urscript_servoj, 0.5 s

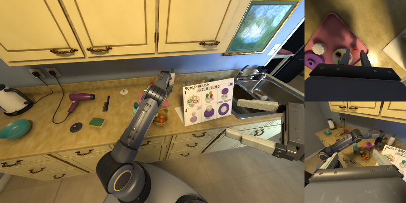R joints -36 -28 -14 108 30 66 119, 278 -98 1383, 26 89 -38, 96 -27 4, 110. L joints -14 68 -45 41 24 72 154, 685 222 980, 9 -2 -100, -26 -97 0, 32. Torso joints 579. Base. Head 25 46. Camera 46 34 1595, 63 30 -72, 43 -90 0
servoj([-0.6264, -0.4808, -0.2357, 1.8785, 0.5276, 1.1583, 2.0687]) # right
rq_move(0) # right
servoj([-0.2432, 1.1907, -0.7832, 0.7191, 0.4190, 1.2574, 2.6861]) # left
rq_move(182) # left
set_torso([0.579])
set_base([0.000, 0.000, 0.0000])
set_head([0.4431, 0.7954])

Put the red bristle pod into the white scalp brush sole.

servoj([-0.2332, 1.2198, -0.7738, 0.7365, 0.4256, 1.2105, 2.6805]) # left
set_base([0.000, 0.000, -0.0003])
